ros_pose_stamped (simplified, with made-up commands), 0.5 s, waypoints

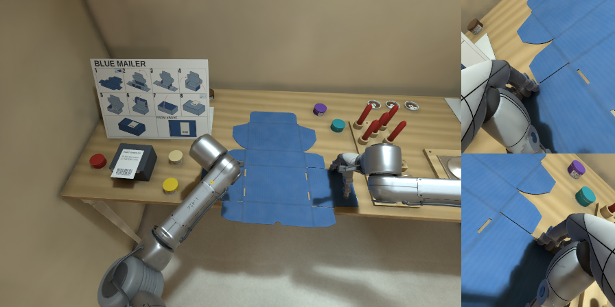R 679 -61 28, -19 0 -98, 98 0 -19, 104, tips 9 -10 133, 25 112 135, 7 113 135, -11 113 131. L 679 346 29, -19 0 -98, -98 1 19, 104, tips 9 10 133, 25 -113 135, 6 -114 135, -11 -113 131. Base. Camera 253 273 743, 59 5 -81, 7 -100 -1
right_pose: {position: {x: 0.6794, y: -0.0608, z: 0.0278}, orientation: {x: -0.704, y: -0.704, z: 0.069, w: 0.068}}
right_gripper: {position: 0.1037}
right_thumb: {thumb_x: 0.0087, thumb_y: -0.0101, thumb_z: 0.1330}
right_index: {index_x: 0.0250, index_y: 0.1124, index_z: 0.1348}
right_middle: {middle_x: 0.0069, middle_y: 0.1132, middle_z: 0.1355}
right_ring: {ring_x: -0.0114, ring_y: 0.1132, ring_z: 0.1313}
left_pose: {position: {x: 0.6790, y: 0.3461, z: 0.0290}, orientation: {x: 0.701, y: -0.706, z: -0.069, w: 0.068}}
left_gripper: {position: 0.1037}
left_thumb: {thumb_x: 0.0087, thumb_y: 0.0101, thumb_z: 0.1330}
left_index: {index_x: 0.0248, index_y: -0.1126, index_z: 0.1348}
left_middle: {middle_x: 0.0063, middle_y: -0.1139, middle_z: 0.1350}
left_ring: {ring_x: -0.0114, ring_y: -0.1132, ring_z: 0.1313}
base: {forward: 0.0000, left: 0.0000, turn_left: 0.000}

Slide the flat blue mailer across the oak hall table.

right_pose: {position: {x: 0.6315, y: -0.0828, z: 0.0261}, orientation: {x: -0.704, y: -0.703, z: 0.072, w: 0.071}}
right_thumb: {thumb_x: 0.0088, thumb_y: -0.0099, thumb_z: 0.1331}
right_index: {index_x: 0.0249, index_y: 0.1122, index_z: 0.1349}
right_middle: {middle_x: 0.0067, middle_y: 0.1111, middle_z: 0.1360}
right_ring: {ring_x: -0.0114, ring_y: 0.1130, ring_z: 0.1314}
left_pose: {position: {x: 0.6322, y: 0.3253, z: 0.0282}, orientation: {x: 0.704, y: -0.703, z: -0.072, w: 0.073}}
left_thumb: {thumb_x: 0.0088, thumb_y: 0.0099, thumb_z: 0.1331}
left_index: {index_x: 0.0249, index_y: -0.1125, index_z: 0.1348}
left_middle: {middle_x: 0.0065, middle_y: -0.1126, middle_z: 0.1353}
base: {forward: -0.0001, left: 0.0000, turn_left: 0.000}
